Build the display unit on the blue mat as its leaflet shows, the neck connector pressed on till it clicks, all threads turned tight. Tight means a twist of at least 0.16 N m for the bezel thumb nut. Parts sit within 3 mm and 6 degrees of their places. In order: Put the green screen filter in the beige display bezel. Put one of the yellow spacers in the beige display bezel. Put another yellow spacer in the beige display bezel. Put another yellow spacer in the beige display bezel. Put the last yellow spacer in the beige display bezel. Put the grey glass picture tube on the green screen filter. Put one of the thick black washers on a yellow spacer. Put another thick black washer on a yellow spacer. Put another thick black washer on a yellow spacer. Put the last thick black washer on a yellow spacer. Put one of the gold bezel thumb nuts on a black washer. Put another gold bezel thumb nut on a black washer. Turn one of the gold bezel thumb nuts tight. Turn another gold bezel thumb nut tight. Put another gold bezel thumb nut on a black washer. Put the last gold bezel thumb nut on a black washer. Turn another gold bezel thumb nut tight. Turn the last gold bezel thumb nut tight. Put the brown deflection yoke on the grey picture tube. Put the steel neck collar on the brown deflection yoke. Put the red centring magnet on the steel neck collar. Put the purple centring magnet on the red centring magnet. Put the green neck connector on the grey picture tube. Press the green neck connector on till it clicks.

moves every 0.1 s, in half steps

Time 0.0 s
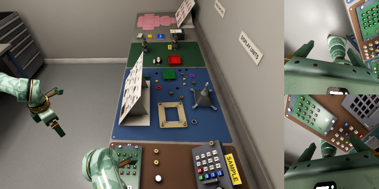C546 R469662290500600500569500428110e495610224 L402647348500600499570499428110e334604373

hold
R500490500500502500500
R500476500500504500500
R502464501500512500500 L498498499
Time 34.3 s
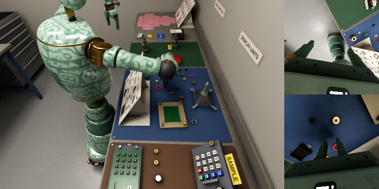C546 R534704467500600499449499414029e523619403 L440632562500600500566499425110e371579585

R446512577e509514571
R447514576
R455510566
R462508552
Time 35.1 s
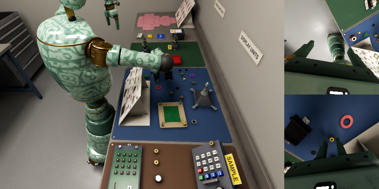C546 R519708489500600499449500414029e524624424 L440632562500600500566499425110e371579585

hold
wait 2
R498516499
R499530497
R501528498
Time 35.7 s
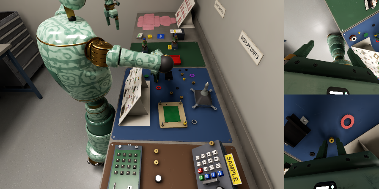C546 R519711489500600499449500414029e523626424 L440632562501600499566499425110e371579585

R500518500
R498508499
hold
hold
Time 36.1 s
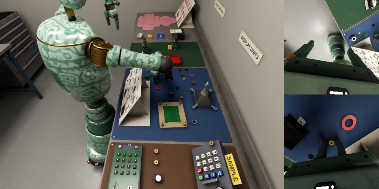C546 R519714489500600500449500414029e523628425 L440632562501600499566499425110e371579585

R500500500500500500483
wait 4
R500498500500500500495
hold
hold
hold
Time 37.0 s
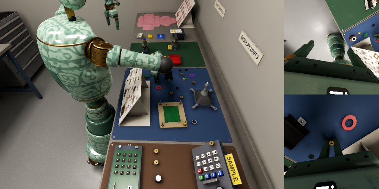C546 R519714489500600499449500414015e523628425 L440632562501600499566499425110e371579585

R500482496 L511512490
R505464489 L525528478500502500495
R518458466 L538542465500504500500
R531460442 L548552456500504500484
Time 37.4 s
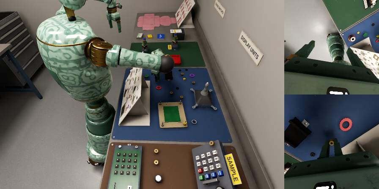C546 R520708486500600500449500414015e524624420 L445638557500600499565500424105e378580585

R541468424 L555560452500506500500
R541476417 L557564448501508498484
R536478414 L560566448499506497500
R526478411 L559564449499506497485
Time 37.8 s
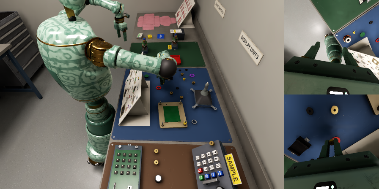C546 R529702468500600500449500414015e523618403 L458652546500600500562500421073e395587583

R512478407 L559564449501506498500
R496478406 L557564448500506500484
R482480407 L557566448498508499500
R471482410 L558566451499508497486
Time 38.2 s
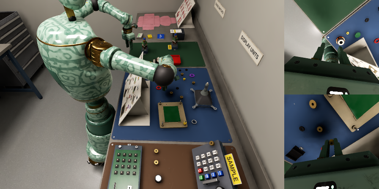C546 R529697450500600500449500414015e516613383 L469665536499600500558500419042e412596576

R465488418 L555568452499506497500
R464496424 L554574453501506498500
R471510440 L549578457501506498500
R482522461 L543580463499506497500
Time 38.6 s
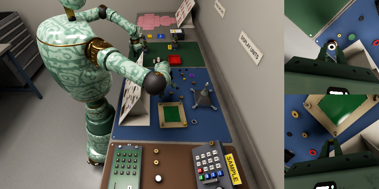C546 R521696432500600500449500414015e507610369 L482683525500600500554500416028e425608565

R491524480 L535586472499506497500
R498518496 L526584481501506498500
R497510501 L516576486501506498500
R500502500 L507560492
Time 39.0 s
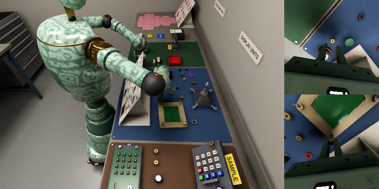C546 R520700429500600499449499414015e506610369 L488699520500600499550500414028e430621556

L504540498
L502524501
L499510502
L500502500
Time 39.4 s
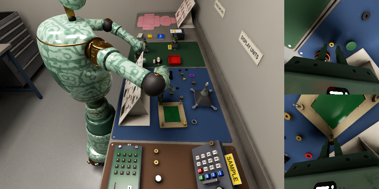C546 R520700429500600500449500414015e506610368 L489707519500600500550500413028e430625554

hold
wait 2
R498500499
R498504499
R498506499
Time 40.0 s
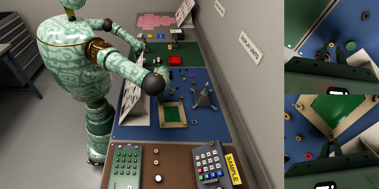C546 R520701429500600500449500414015e506610369 L489707519501600500550499413028e430625554

R498508499
R498510499
R500510500
R500510500
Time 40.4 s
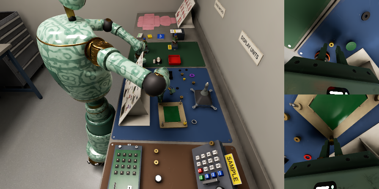C546 R520703429500600499449499414015e507611369 L489707519501600500550499413028e430625554

R499510502
R499510502
R498510499
R498510499
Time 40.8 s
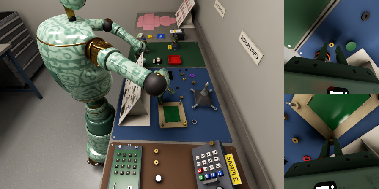C546 R520705429500600500449500414015e508612370 L489707519501600500550499413028e430625554

R498510499
R500512500
R500510500
R499506502
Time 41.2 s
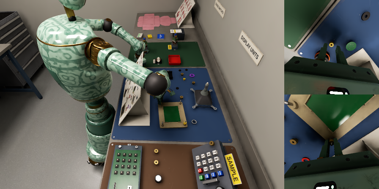C546 R520708429500600499449499414015e508612371 L489707519501600500550499413028e430625554

R498502499
hold
hold
L499516502
L499530502
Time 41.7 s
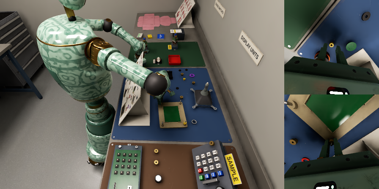C546 R520708429500600500449500414015e508612371 L489709519501600500550499413028e430626554

L498528499
L500518500
L498508499
hold
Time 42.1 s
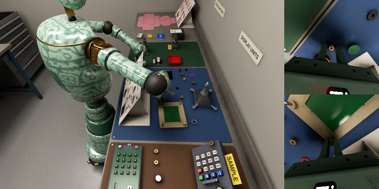C546 R520708429500600500449500414015e508612371 L489713519501600500550499413028e430629552

L499500502
L499500502500500500483
hold
hold
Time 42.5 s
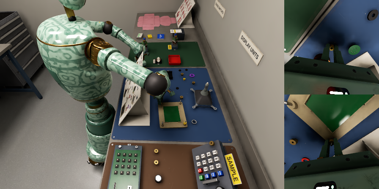C546 R520708429500600499449499414015e508612371 L489713519501600500550499413014e430629552

hold
hold
L500498500500500500496
L500498500500500500505
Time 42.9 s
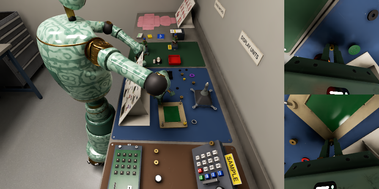C546 R520708429500600499449499414015e508612371 L489713520501600500550499413014e430629552

hold
hold
R500500500500500500510 L498480503
R500496500 L492458509
R499478502 L480442530
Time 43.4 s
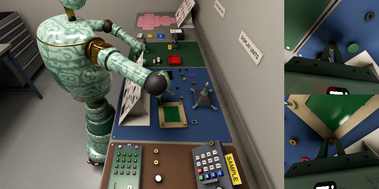C546 R520708429500600499449499414025e508612371 L489710520501600500550499413014e430626555

R499456502 L468434549
R499432502 L458432561
R499414502 L454434568
R501404505 L453436570
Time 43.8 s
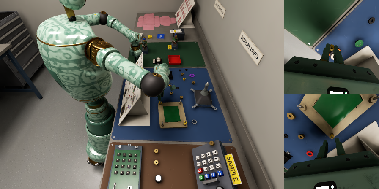C546 R520697429500600500449500414025e504609366 L482696531501600500550499413014e420616569

R504400512 L452438571
R508398521 L451438573
R508402529 L454440572
R510406537 L454440572
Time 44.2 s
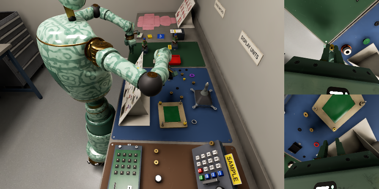C546 R522672434500600500449500414025e503606365 L470681549501600500550499413014e406606580

R510416541 L455444566
R511430540 L463452557502500501500
R510448534 L470462545
R508466526 L480474530
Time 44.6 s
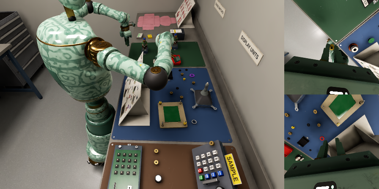C546 R524657442500600500449500414025e509605372 L462670562501600500550500413014e394600585

R505480515 L487484518
R503490507
L499498502
hold
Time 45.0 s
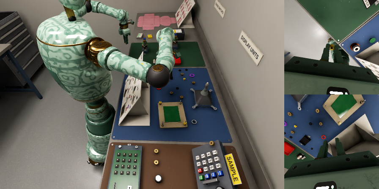C546 R525654444500600500449500414025e511605374 L461668564501600500550500413014e392599586

hold
hold
B500500494
B501499484
B501499472
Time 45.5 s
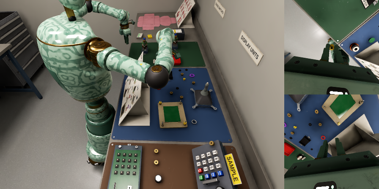C546 R524654442500600499447499415025e509605372 L463668563501600500548500412014e395599586

B501498461
B501497452
B501497444
B502497435
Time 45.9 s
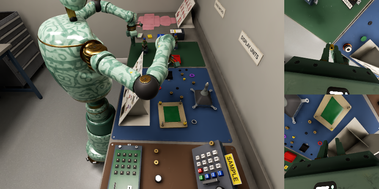C546 R522655423500600500435499424025e497605356 L478668552501600500535500406014e414599585

B502497429
B502496426
B502496424
B502496423
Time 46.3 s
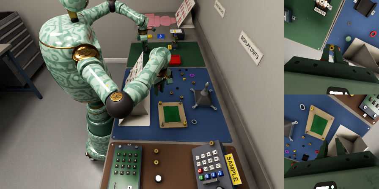C546 R513655396500600500420500440025e473605337 L499668531501600500513500401014e444599578

B502496424
B502496427
B501496432
B501497439
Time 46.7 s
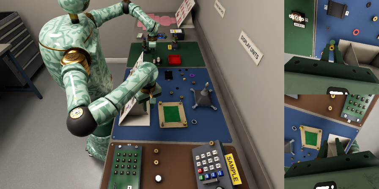C546 R498655372500600500409500459025e445605322 L514668506500600500490500400014e471599564

B501498445
B501498455
B501498464
B501499476
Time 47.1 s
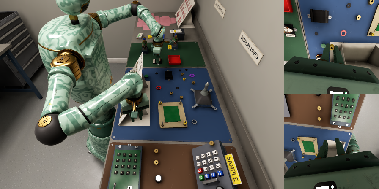C546 R485655358500600500404500473025e426605317 L521668489501600500476500403014e486599552

B501499487
B501499494
B501500490
B501500479
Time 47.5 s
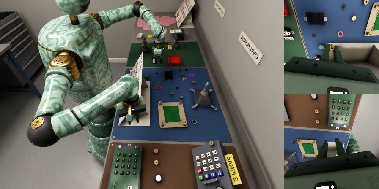C546 R482655355500600500403499476025e422605316 L523668485501600500473500404014e490599549

B501500467
B502499457
B503499447
B504499439
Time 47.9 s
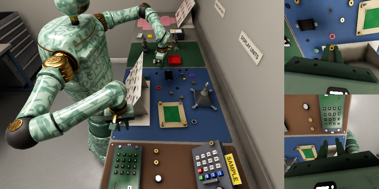C546 R469655346500600500401500489025e405605315 L526668469501600500461500408014e502599537

B504499433
B504499428
B504498425
B504498423
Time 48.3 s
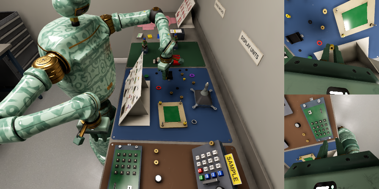C546 R446655333500600500401500511025e376605317 L528668442500600500442500419014e519599513

B504499423
B504499426
B504498429
B504499435
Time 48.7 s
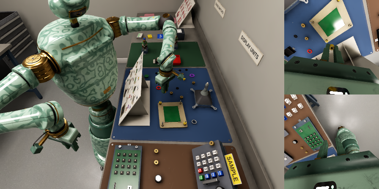C546 R419654326500600500406500533025e347605326 L524668413500600499425500434014e531599484

B503499442
B502499450
R500498503 B502499460
B502500471
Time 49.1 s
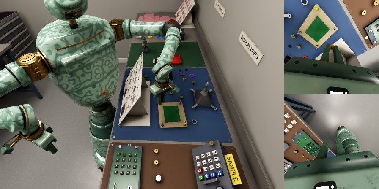C546 R399655325500600500412500548025e329605336 L516668394500600500415500447014e536599464

B501500481
hold
hold
hold
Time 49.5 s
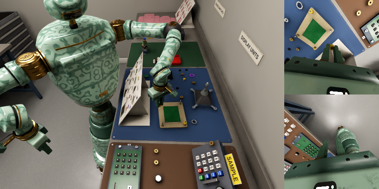C546 R396654326500600500414500551025e325605339 L515668390500600499414500450014e536599459

hold
hold
E507502
E527506
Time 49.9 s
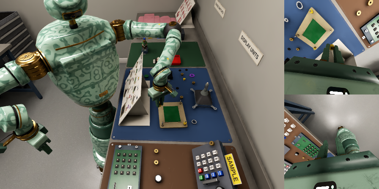C546 R396655325500600500414499551025e325605339 L515668391500600499414500450014e536599459

E556513
E589520
E617526
E637531
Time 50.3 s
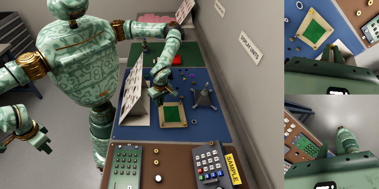C546 R396655325500600500414500551025e325605339 L515668391500600499414500450014e536599459

E647533
E647533
E635530
E613525
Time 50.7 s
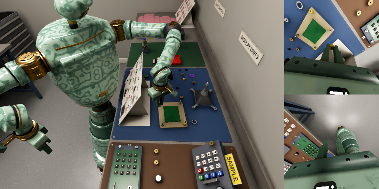C546 R396655326500600500414500551025e325605339 L515668391500600499414500450014e536599459

E582519
E548511
hold
hold
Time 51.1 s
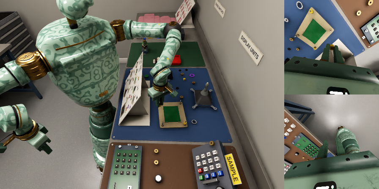C546 R396655326500600500414500551025e325605339 L515668391500600499414500450014e536599459

hold
hold
hold
hold
L507516498
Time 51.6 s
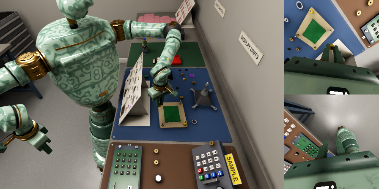C546 R396654326500600500414500551025e325605339 L515668390500600499414500450014e536599459

L512538493
L517562490
L517576488
L515584491
